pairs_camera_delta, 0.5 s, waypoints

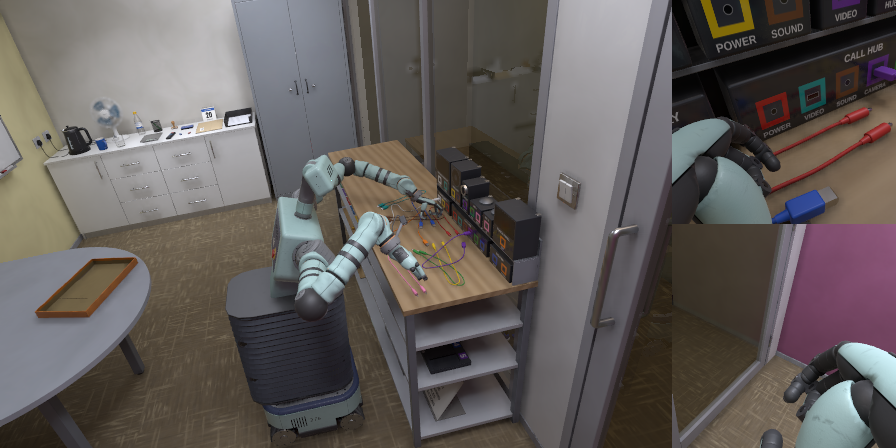R 253 148 1240, 61 60 51, 26 45 -85, 15, tips 14 20 90, 14 59 92, 6 36 62. L 439 -23 1934, 14 98 -10, -99 15 1, 30, tips 13 -9 93, 13 -68 92, 5 -37 62. Base. Camera 1013, -13 -86 -49

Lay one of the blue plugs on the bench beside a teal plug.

R: position x=+0 y=+0 z=+0 thumb thumb_x=+0 thumb_y=-1 thumb_z=+0 index index_x=+0 index_y=+0 index_z=+0 middle middle_x=+0 middle_y=+0 middle_z=+0 | L: position x=+0 y=+0 z=+0 grip=-13 thumb thumb_x=+0 thumb_y=-9 thumb_z=-3 index index_x=+0 index_y=+9 index_z=-1 middle middle_x=+0 middle_y=+0 middle_z=-1 | base forward=+0 left=+0 turn_left=+0.0
